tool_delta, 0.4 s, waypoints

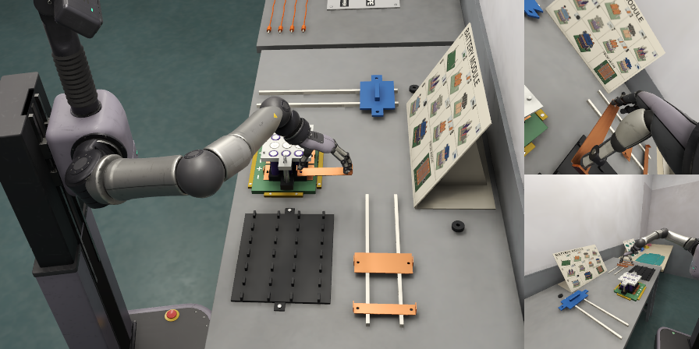R 40 1125 1264, 2 100 -1, 100 -2 -3, 81, tips 13 -16 101, 17 88 104, 4 99 105, -11 89 102. Base. Camera 1263, -6 67 74, 100 9 0

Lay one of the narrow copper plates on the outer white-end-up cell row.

R608453482500501499500t504491495m498509493 B500500500
